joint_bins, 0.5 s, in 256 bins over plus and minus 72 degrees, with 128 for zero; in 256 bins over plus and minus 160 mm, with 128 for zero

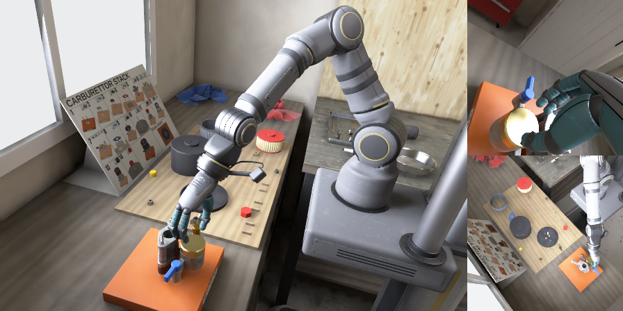R joints 17 31 62 116 -34 17 0, 389 313 974, 0 0 -100, 47 88 0, 35, tips 13 16 105, 20 63 106, 6 64 105. Torso joints 585. Base. Camera 209 779 1430, 21 -84 -49, -95 -29 9

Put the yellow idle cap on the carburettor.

131 114 124 130 135 129 142 84 128 130 128 128 125 128 128 126 128 128 128 128 128
